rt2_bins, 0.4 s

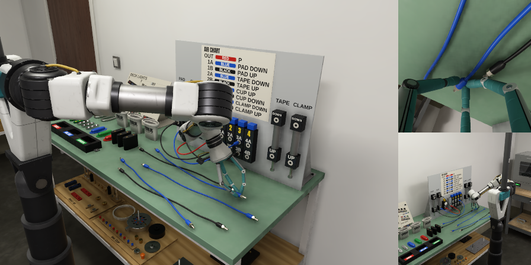R 570 -390 28, 14 -47 -87, 99 14 9, 7, tips 0 -16 198, 4 6 198, -4 5 198. Base. Camera -223 -933 668, 67 63 -38, 69 -72 1

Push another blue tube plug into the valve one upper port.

0 128 128 140 128 128 128 247 128 128 128 128 128 128 127 128 128 128 128 128
